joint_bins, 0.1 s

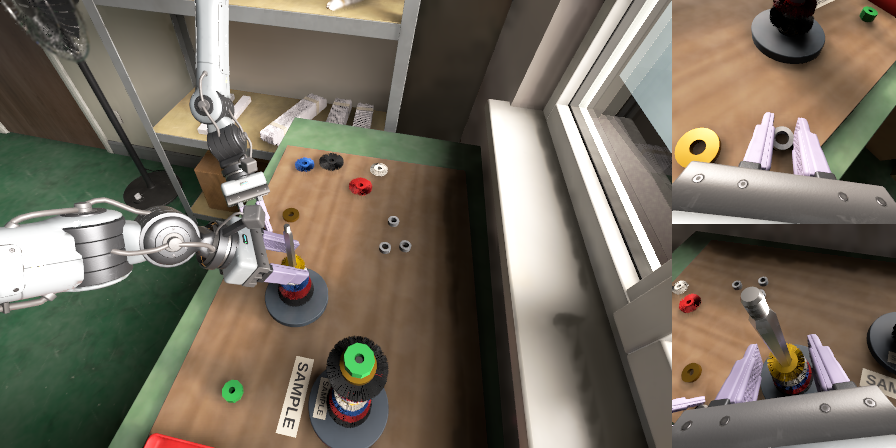R joints 17 30 -90 88 24 -23 -142, 340 0 140, 58 50 -64, 66 -75 0, 54. L joints -10 30 -73 69 27 6 -154, 193 106 29, 59 -49 -64, -64 -77 0, 25. Torso joints 725. Base. Camera 516 -263 615, -23 60 -77, 92 38 2

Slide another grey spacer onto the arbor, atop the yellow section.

125 133 127 134 132 126 126 146 127 134 127 141 128 121 126 43 128 128 128 128
